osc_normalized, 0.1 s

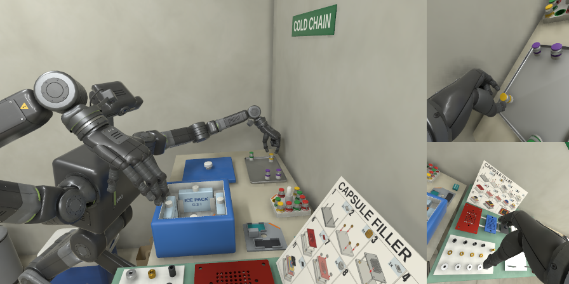R 378 -300 360, 0 0 -100, 100 0 0, 96, tips 15 -12 123, 21 106 124, 4 106 125, -13 107 122, -28 104 102. L 585 596 70, 0 0 -100, -97 22 0, 18, tips 15 -24 124, 15 -70 126, 7 -43 74, -10 -40 66, -21 -39 59. Base. Camera 661 -688 628, -27 89 -36, 96 27 -6

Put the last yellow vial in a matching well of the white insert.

[0.000, 0.000, 0.000, 0.000, 0.000, 0.000, -1.00, 0.000, 0.000, 0.000, 0.000, 0.000, 0.000, 0.000, 0.000, 0.000, 0.000, 0.000, 0.000, 0.000, 0.000, 0.000, 0.001, 0.000, -0.031, 0.000, 0.000, 0.000, 0.80, 0.000, 0.000, 0.000, 0.000, 0.009, 0.000, 0.000, 0.000, 0.000, 0.000, 0.000, 0.000, 0.000, 0.000, 0.000, 0.000, 0.000, 0.000]
